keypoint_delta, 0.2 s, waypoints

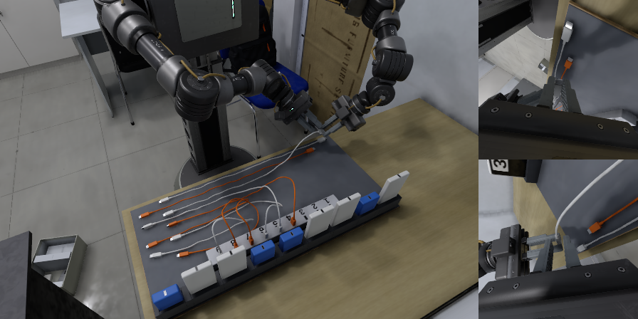R 224 655 738, 72 63 -30, -65 76 4, 20. L 261 676 741, -64 76 3, 39 37 -84, 15. Base. Camera 1529, -3 74 67, 100 5 0

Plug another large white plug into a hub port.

R509508497 L501500500494494513505504488 B500500500
